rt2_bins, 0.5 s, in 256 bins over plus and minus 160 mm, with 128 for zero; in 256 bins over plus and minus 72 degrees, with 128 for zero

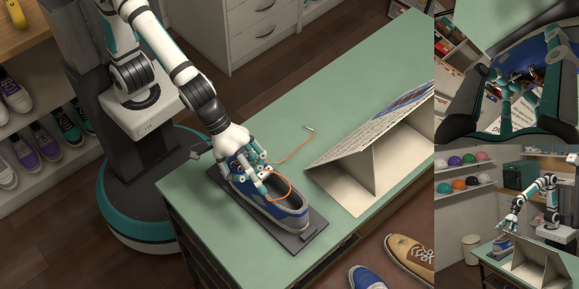R 632 -16 120, 64 7 -77, 0 100 8, 3, tips 0 -9 133, 94 -31 143, 6 9 133, -6 6 133, -94 -31 143. Base. Camera 1087 -420 1114, -48 33 -81, 66 75 -8

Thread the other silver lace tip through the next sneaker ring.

0 128 127 127 132 132 128 254 128 125 129 135 126 124 130 130 128 126 130 129 122 126 124 128 128 128
